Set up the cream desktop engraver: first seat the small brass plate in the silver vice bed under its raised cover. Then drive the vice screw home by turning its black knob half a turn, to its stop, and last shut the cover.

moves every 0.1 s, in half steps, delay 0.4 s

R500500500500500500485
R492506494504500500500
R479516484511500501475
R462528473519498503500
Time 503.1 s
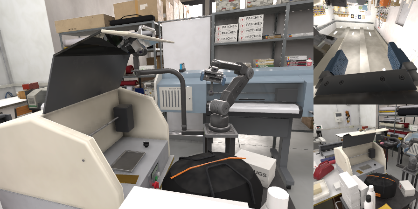C515 R565535480476509403595524479094

R447536463524498506470
R435544455530498507500
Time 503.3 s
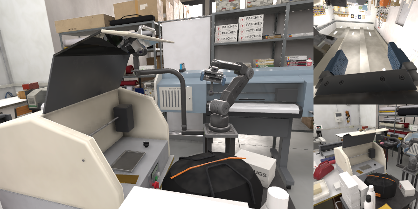C515 R564535480476511404595524479094

R427550449534498509476
R424554447534498509500
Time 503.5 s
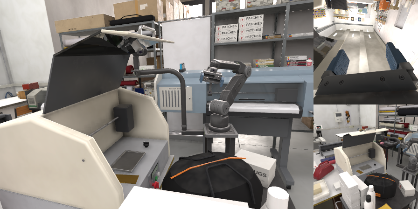C515 R561538477476516404595526481078

R421554448531498509482
R421554448531496509500
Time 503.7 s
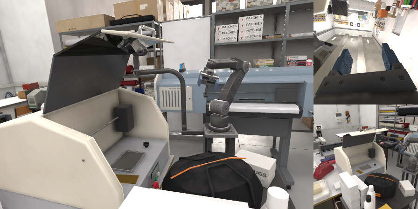C515 R554543473476526406594531485060

R423556449531496509485
R423554449530496511500
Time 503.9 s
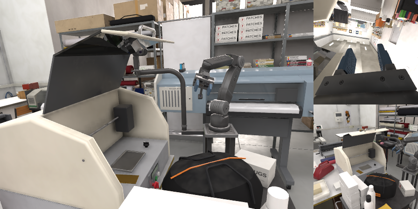C515 R546548467476537410593535490045

R423554449528496512486
R421554448526494511500
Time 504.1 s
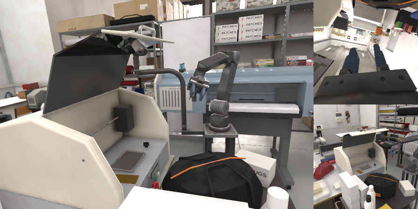C515 R537554461476546414592539496033

R421554448526494511500
R423554449523494512500
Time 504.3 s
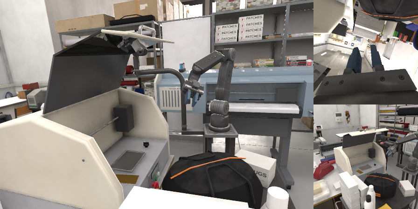C515 R527561455475556421590544503017

R423552449522494514500
R426550452520494513500
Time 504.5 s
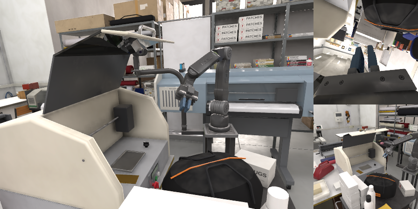C515 R519567449475563426588547510010

R429548454519494512500
R437542461517494511500
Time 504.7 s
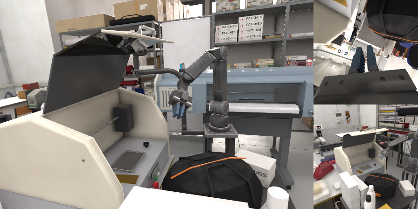C515 R513572445474567430586549515010

R445536467513494509500
R457528473510496507500
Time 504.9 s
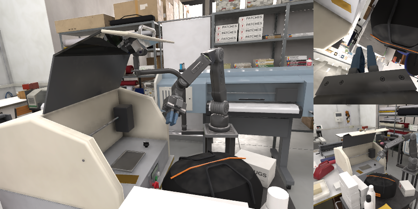C515 R505577440473571435583551521010

R469520482508498506500
R481512488
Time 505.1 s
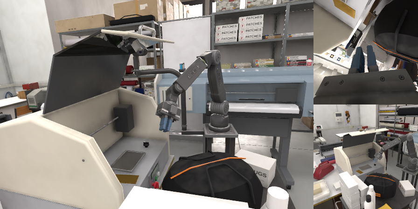C515 R498582435472574439581553527010

hold
R498500499500500500500
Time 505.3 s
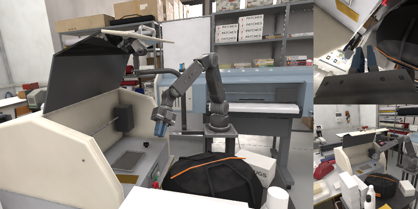C515 R493586432471576441579554530010

hold
R500500500500500500503
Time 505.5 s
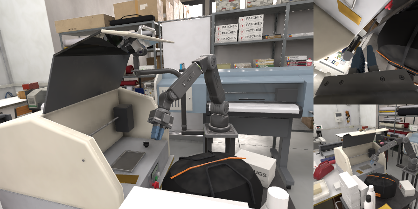C515 R491587431470576443578554532010

R491506495502498501500
R478516486505498503497
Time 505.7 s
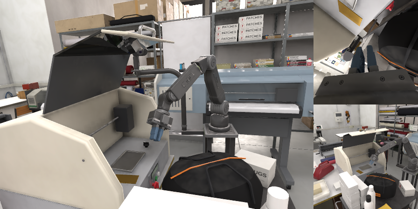C515 R491587431470576443578554532010

R462530478510496507500
R449542469513494509487
R436552462516494513500
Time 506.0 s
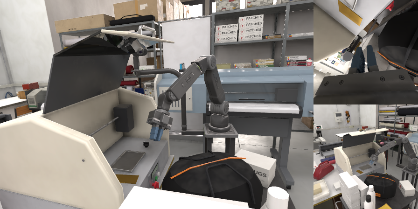C515 R490588430470577443578554532010

R427558458518494514500
R426560457518494514500
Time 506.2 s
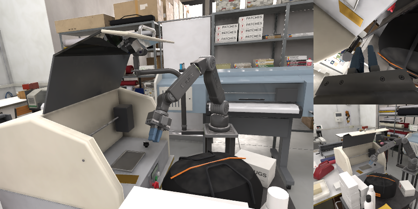C515 R487590429470577445577554534013

R429558459517494515500
R437552465515494515500
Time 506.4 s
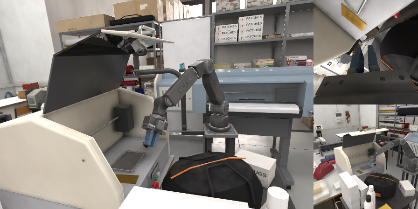C515 R481595425468579448574555539006

R448546471511496513500
R458538481509498509500
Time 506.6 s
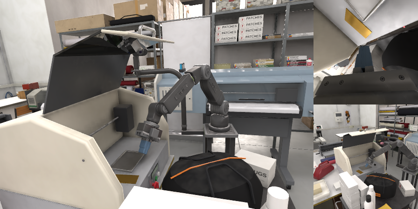C515 R474601421465581453570556544000

R470530489507498508500
R482518495
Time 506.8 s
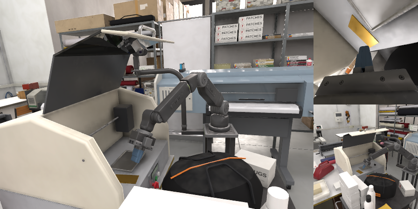C515 R466607417462582457566557549000

R493508496503500504500
R498502499502500501500
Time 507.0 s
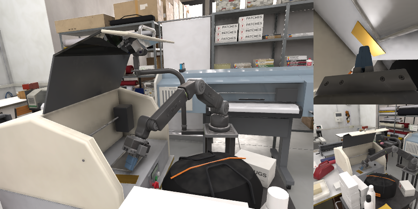C515 R461612414459582460563557552000

hold
hold
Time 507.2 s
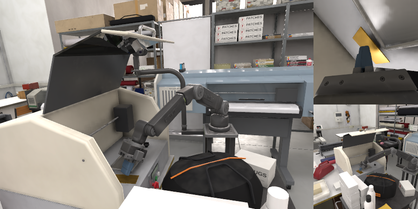C515 R458615413458582461561557554000

hold
R501504498
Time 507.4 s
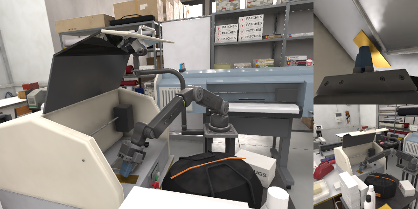C515 R458615413457582462561557555000

R499508497498500499500
R499514497
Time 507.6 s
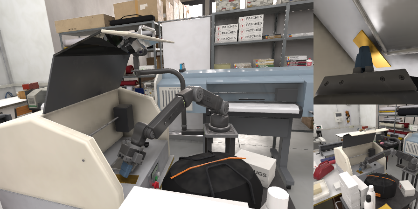C515 R458615413457582462561557555000

R498516499
R500512496500488500500
R501512494502474501500
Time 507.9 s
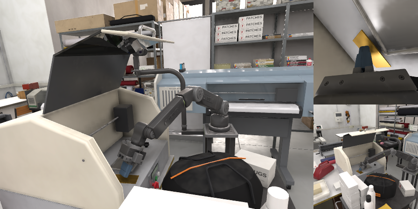C515 R458616413457582462561557555000

R500512496503468499500
R500512496501468498500
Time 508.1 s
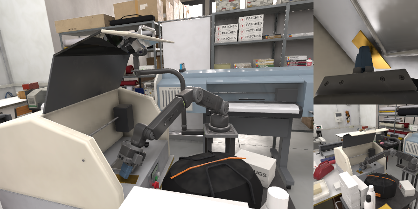C515 R458617413457582461561558554000

R501512494501468498500
R501512494503466499500
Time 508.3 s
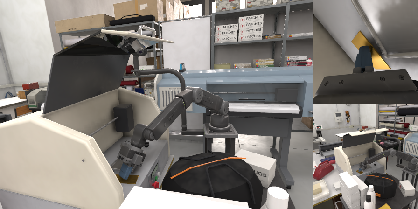C515 R458617412459581459558558557000

R501512494503466499500
R501512494501470498500
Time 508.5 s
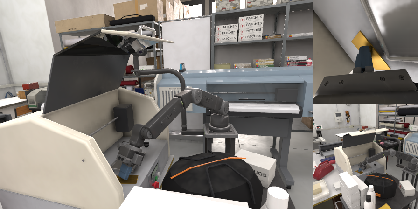C515 R458617411464581454550558564000

R502512496501480498500
hold
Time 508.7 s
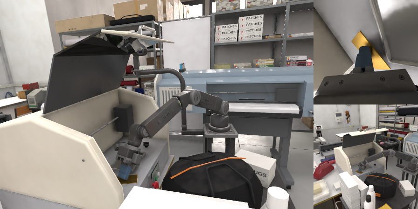C515 R458617410469581450543558569000

hold
hold
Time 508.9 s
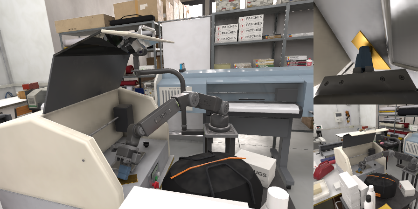C515 R457617410475581447534558574000

R502500501
R500486500504498500533
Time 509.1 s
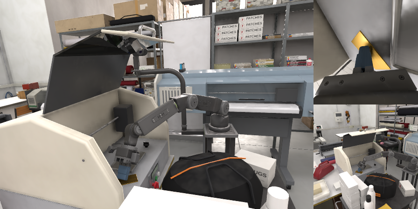C515 R458617409478581446530558575000

R496474498515490515500
R495470497526482527540
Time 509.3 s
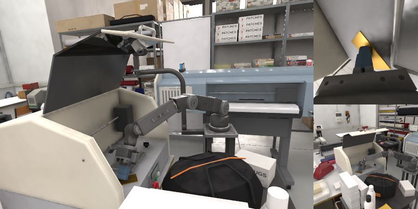C515 R458617409479581446530558575000

R494474495533476533540
R494482495534476534540
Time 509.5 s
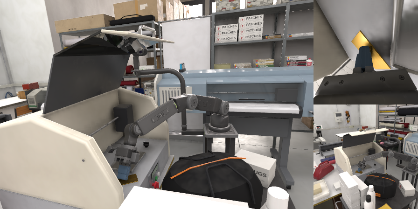C515 R457615409478582447529557577000

R491490495533478535540
R492496494532478534540
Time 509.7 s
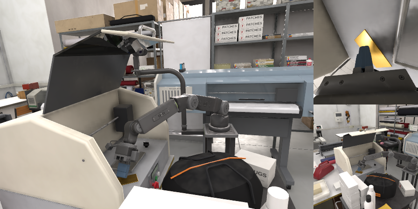C515 R457612409474584453519553583000

R492506494533476533540
R493512492535476532533
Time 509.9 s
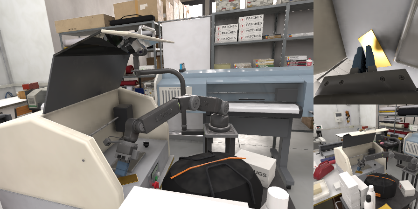C515 R456610409468586461506543590015

R493518496535478532500
R494520499531480527500
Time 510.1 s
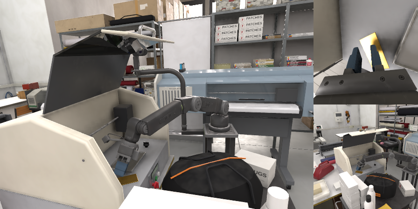C515 R455610408460586468494532594033

R495512502521488516500
hold
